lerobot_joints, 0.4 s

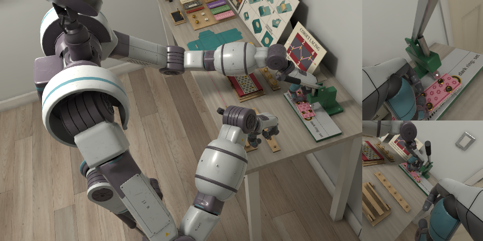R joints 22 39 -24 129 31 -82 23, 538 -170 156, 1 0 -100, 94 35 0, 10, tips 24 36 133, 26 80 136, 8 55 93. L joints 49 18 -39 70 38 -56 10, 828 65 22, -4 -14 -99, -94 33 -1, 1, tips 24 -42 133, 28 -72 136, 9 -54 86. Torso joints 558. Base. Camera 189 -1028 1293, 6 69 -72, 95 -26 -17
{"right_j1.pos": 22.5, "right_j2.pos": 39.2, "right_j3.pos": -24.2, "right_j4.pos": 128.6, "right_j5.pos": 31.3, "right_j6.pos": -81.5, "right_j7.pos": 22.9, "right_grip.pos": 9, "right_thumb_x.pos": 24.1, "right_thumb_y.pos": 36.4, "right_thumb_z.pos": 133.4, "right_index_x.pos": 26.2, "right_index_y.pos": 79.9, "right_index_z.pos": 135.6, "right_middle_x.pos": 8.4, "right_middle_y.pos": 54.6, "right_middle_z.pos": 93.2, "left_j1.pos": 49.4, "left_j2.pos": 18.0, "left_j3.pos": -39.3, "left_j4.pos": 69.7, "left_j5.pos": 38.4, "left_j6.pos": -56.0, "left_j7.pos": 9.9, "left_grip.pos": 1, "left_thumb_x.pos": 23.9, "left_thumb_y.pos": -42.1, "left_thumb_z.pos": 133.3, "left_index_x.pos": 27.7, "left_index_y.pos": -72.1, "left_index_z.pos": 135.7, "left_middle_x.pos": 9.0, "left_middle_y.pos": -54.2, "left_middle_z.pos": 86.0, "t1.pos": 557.5, "forward.pos": 0.0, "left.pos": 0.0, "turn_left.pos": 0.0}

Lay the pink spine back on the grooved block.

{"right_j1.pos": 22.4, "right_j2.pos": 39.2, "right_j3.pos": -24.2, "right_j4.pos": 128.6, "right_j5.pos": 31.3, "right_j6.pos": -81.5, "right_j7.pos": 22.9, "right_grip.pos": 9, "right_thumb_x.pos": 24.2, "right_thumb_y.pos": 36.5, "right_thumb_z.pos": 133.4, "right_index_x.pos": 26.2, "right_index_y.pos": 79.9, "right_index_z.pos": 135.6, "right_middle_x.pos": 8.3, "right_middle_y.pos": 54.6, "right_middle_z.pos": 93.1, "left_j1.pos": 49.3, "left_j2.pos": 18.2, "left_j3.pos": -39.3, "left_j4.pos": 70.4, "left_j5.pos": 38.3, "left_j6.pos": -56.4, "left_j7.pos": 10.2, "left_grip.pos": 0, "left_thumb_x.pos": 25.1, "left_thumb_y.pos": -51.8, "left_thumb_z.pos": 129.1, "left_index_x.pos": 28.7, "left_index_y.pos": -62.1, "left_index_z.pos": 130.7, "left_middle_x.pos": 9.0, "left_middle_y.pos": -54.2, "left_middle_z.pos": 80.3, "t1.pos": 557.5, "forward.pos": -0.1, "left.pos": 0.0, "turn_left.pos": 0.0}
